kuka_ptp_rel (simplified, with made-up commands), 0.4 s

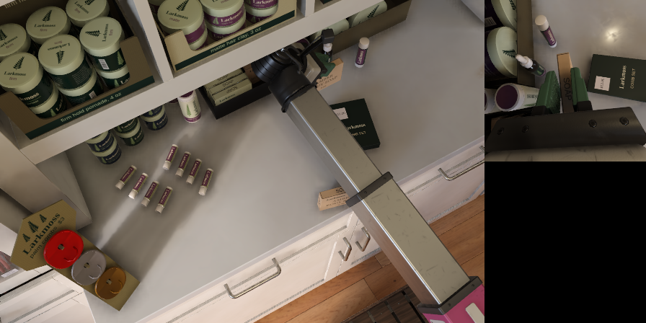R joints -7 104 236 216 -54 -104 -97, 896 -21 1053, 1 -79 -61, -100 -1 -1, 19. Camera 291 435 2041, 43 -15 -89, -46 -88 -8

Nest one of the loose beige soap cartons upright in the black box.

PTP_REL {A1 -5.24, A2 -0.52, A3 21.0, A4 21.6, A5 -0.52, A6 -4.32, A7 3.94}
GRIP(14.5)
